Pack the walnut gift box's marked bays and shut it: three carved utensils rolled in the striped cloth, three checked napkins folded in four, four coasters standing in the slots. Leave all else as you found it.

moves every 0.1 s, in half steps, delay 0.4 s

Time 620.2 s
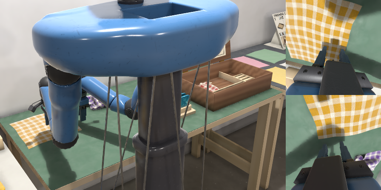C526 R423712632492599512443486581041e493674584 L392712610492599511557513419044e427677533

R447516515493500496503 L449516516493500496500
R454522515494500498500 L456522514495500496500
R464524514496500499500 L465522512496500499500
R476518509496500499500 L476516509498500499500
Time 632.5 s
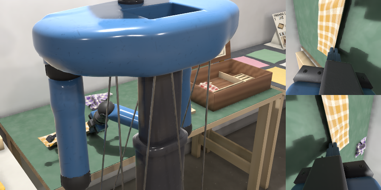C526 R442717609461574555457433560002e541685558 L410717586461574555543567440002e447683477

hold
hold
R500498500500500500516 L501498498500500500516
R501496498 L501496498
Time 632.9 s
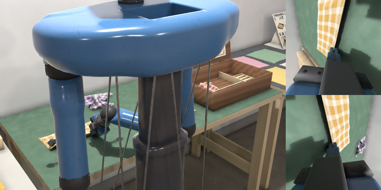C526 R443719607460572557458431559002e544684558 L411719585460572557542569441002e447682473

R503496499 L501496498
R503498497 L501496496
R504498495 L504498495
R504498493 L506498494
R507498490 L507498490
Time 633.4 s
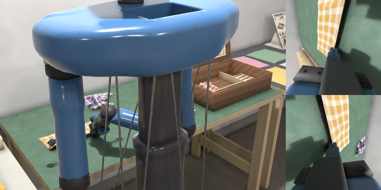C526 R443718607460572557458431559006e544684558 L411718584460572556542569441002e447682473

R508496488 L508498488
R508494488 L507496492
R508490488 L504494495
R508484488494504500500 L502492494
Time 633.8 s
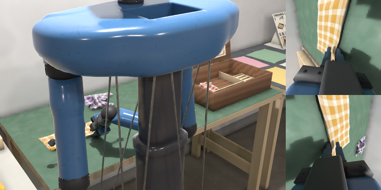C526 R444718606460572557458431559018e546684558 L412718583460572557542569441018e447682471

R507478490490508499505 L503490490
R501476496484514499500 L503488490
R495476503477516499508 L503486490498500499503
R491476508475518499500 L498486493495500496500
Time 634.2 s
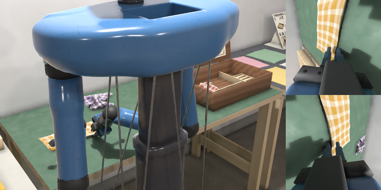C526 R446716603460572556459431559018e548684558 L413717581460572556542569441018e447681469

R491478508475518499504 L495486494492500493505
R491478508475518499500 L490484497492500493500
R489480507477520499500 L490484499493500496500
R486486506481522500500 L489484501493500496500
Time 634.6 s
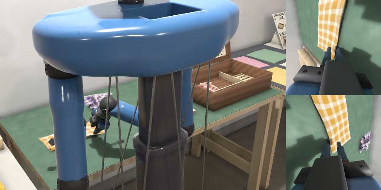C526 R446711603466580549465440572026e543685559 L414714579460573556542568440018e447680468

R484492505484526499505 L488484498492500493504
R484496504485526500500 L485484500492500493500
R482498503485526502503 L485484500493500496500
R482500503485526502500 L485486500493500496500
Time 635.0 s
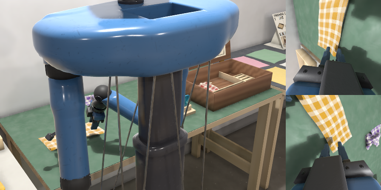C526 R444707605473588539477455586030e532686561 L412711579464578551545563437023e448681471

R482500503487526500500 L485488500491500495504
R482500503487528500500 L483488501492500493500
R482500503485528500505 L481490500492500493500
R482498503485526502500 L481492500493500496500
